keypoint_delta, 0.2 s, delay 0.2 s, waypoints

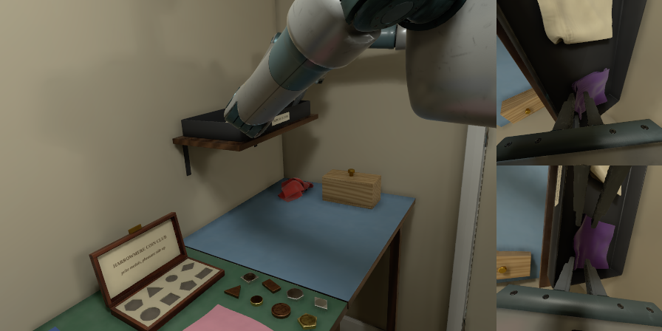R 143 191 1349, -44 87 24, -70 -50 51, 25. L 83 189 1267, -9 77 63, -70 -50 51, 22. Base. Camera 589, -2 30 95, 100 8 0

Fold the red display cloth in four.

R532468485470482522477470517 L519461480488487508485494511 B500500500
